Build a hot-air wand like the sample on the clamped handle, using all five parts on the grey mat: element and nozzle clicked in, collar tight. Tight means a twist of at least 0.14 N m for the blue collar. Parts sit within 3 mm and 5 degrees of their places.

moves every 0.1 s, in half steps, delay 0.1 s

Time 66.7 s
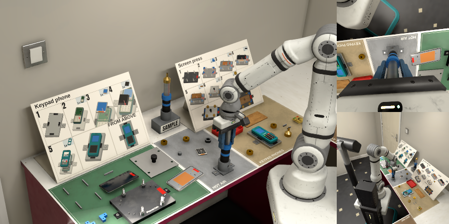C533 R559778628500600500410500457038e624659600

R500500500500618500500
R500498500502620501500
R500498500503620499500
R500498500501620498500
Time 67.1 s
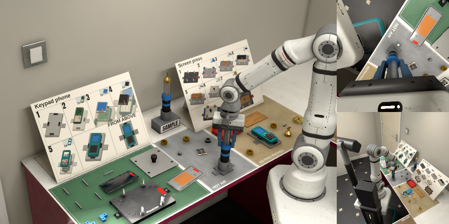C533 R559778628500600500404500528038e625659600

R500498500500618500500
R500498500501620498500
R500498500501620498500
R500498500501620498500
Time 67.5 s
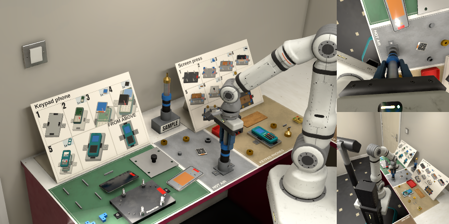C533 R559778628500600500457500590038e624659600

R497498501500618500500
R497498501501618498500
R499498502501620498500
R499498502502620501500
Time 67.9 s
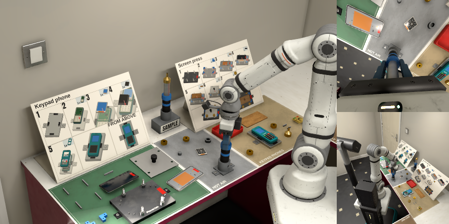C533 R559778628500600499537500593038e624659600

R499498502502620501500
R499498502503620499500
R499498502503620499500
R499498502503618499500
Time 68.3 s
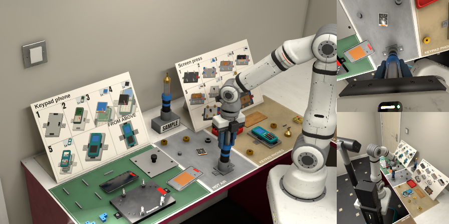C533 R559778628499600499594501534038e624659600

R499498502503618499500
R499496502503620497500
R499496502501620496500
R499496502501618498500
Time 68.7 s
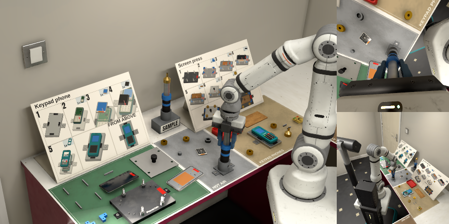C533 R559778628499600500588501453038e625659600

R499496502501618498500
R499496502501620498500
R499496502501620498500
R499496502501612498500
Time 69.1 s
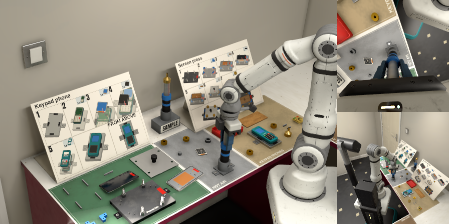C533 R559778628499600500525500403038e625659600

R500496500500574500500
hold
hold
R500496500500500500500
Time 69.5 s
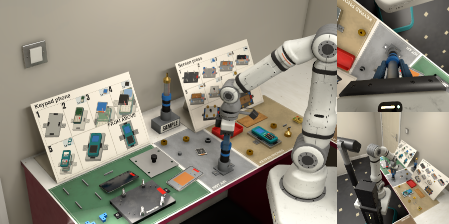C533 R559778628500600500482500402038e624659600

hold
hold
R500496500500500500510
R500496500500500500509
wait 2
R502500501498474499500
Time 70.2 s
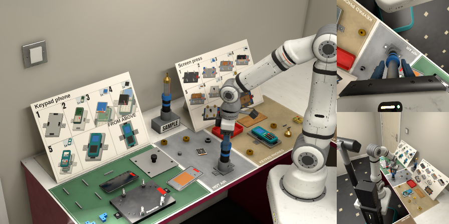C533 R558777628500600500482500402047e625659600

R502500501498430499500
R500500500500396500500
R500500500500384500500
R500500500500380500500
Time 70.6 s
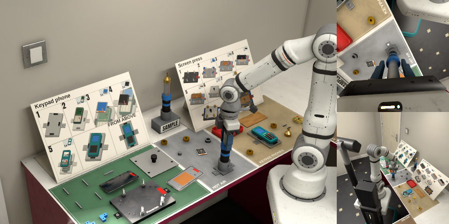C533 R559777628500600500542500409047e625659600

R500500500498380499500
R500500500498380499500
R500500500498382499500
R500500500497382501500
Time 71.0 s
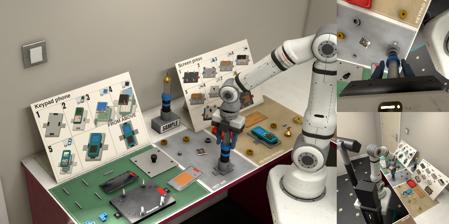C533 R559778628500600500596500470047e624659600

R500500500499380502500
R500500500499380502500
R500498500500380500500
R500498500498382499500
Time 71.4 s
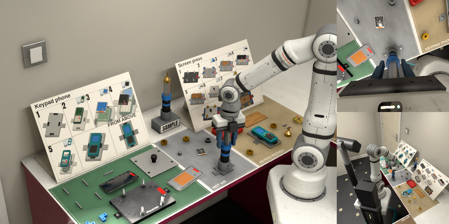C533 R559778628499600500591501542047e625659600

R500500500498380499500
R500500500500406500500
R500500500500450500500
hold
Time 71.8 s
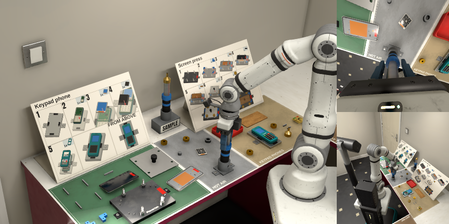C533 R558777628500600500539500592047e624659600

hold
R500500500500500500460
R500500500500500500460
R500500500500500500460
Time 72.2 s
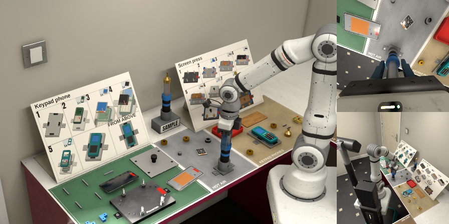C533 R558778628500600500538500592039e624659600

R500500500500500500461
hold
hold
R500500500500524500500
R500500500502568501500
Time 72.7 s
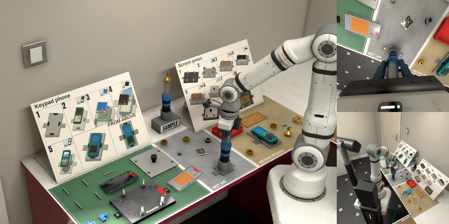C533 R558778628500600500539500592038e624659600

R500500500502602501500
R500500500500614500500
R500500500501614498500
R500500500501614498500
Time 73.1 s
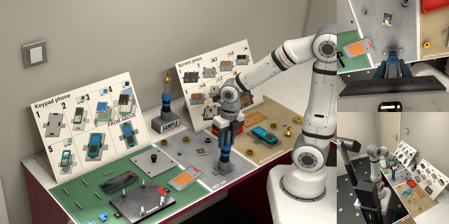C533 R559778628499600500593501537038e624659600

R500500500501614498500
R500498500501614498500
R500498500501592498500
R500498500501552498500
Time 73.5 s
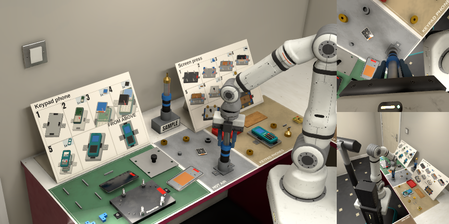C533 R559778628500600500596500471039e625659600

hold
hold
hold
R500500500500504500511
hold
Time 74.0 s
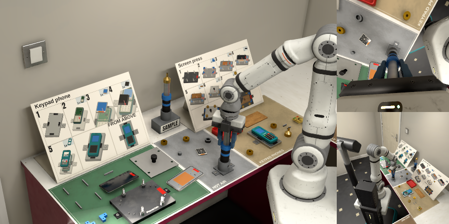C533 R559778628500600500592500460038e625659600

hold
hold
R500492500500502500508
R500480500500500500500
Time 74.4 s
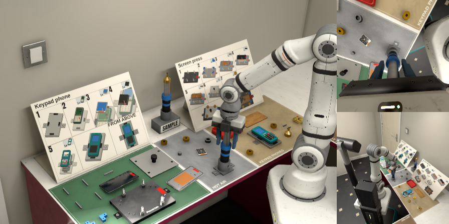C533 R559778628500600500591500459049e625659600

R500456500503496499500
R499428502504494499500
R507414509507492498500
R527418520505490498500
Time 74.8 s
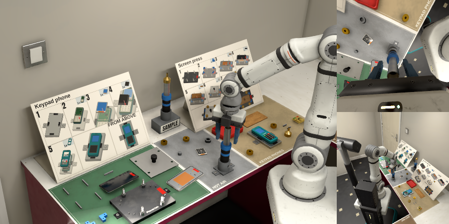C533 R558769628500600501592501461057e630659597

R551448537505490498473
R572486553505490498500
R586516562507490498500
R587528565507490498500
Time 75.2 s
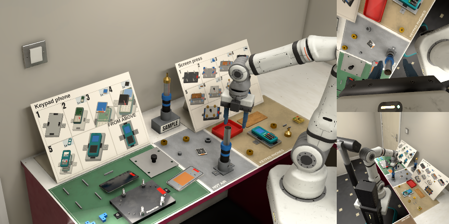C533 R570759636501600506595501468047e642661589

R587530565507488498500
R587532565507488498500
R589532565508490496500
R589532565508490496500
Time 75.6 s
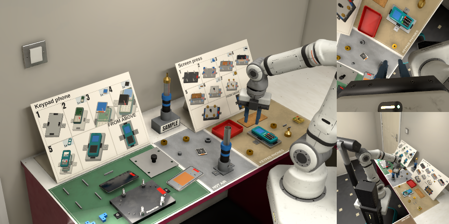C533 R587765650500599510597502475030e641662582

R587532565508490496500
R587532565507490498500
R589532565507490498500
R589532565508488496500
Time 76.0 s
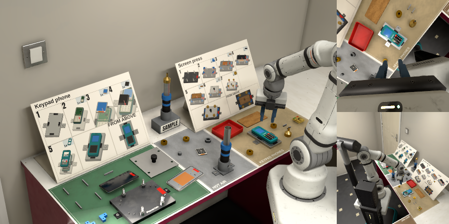C533 R603770661501599514598502481030e635661582

R587534567508488496500
R587536567508490496500
R582540563507490498500
R569548556505490498500
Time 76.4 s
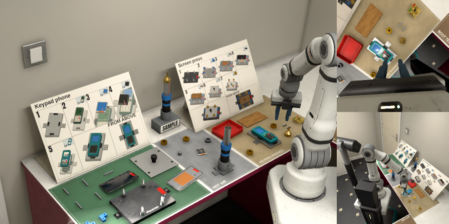C533 R623777676501598519599501490030e628659596

R550548543505492498500
R530540530
R514526515503498497500
R504516506
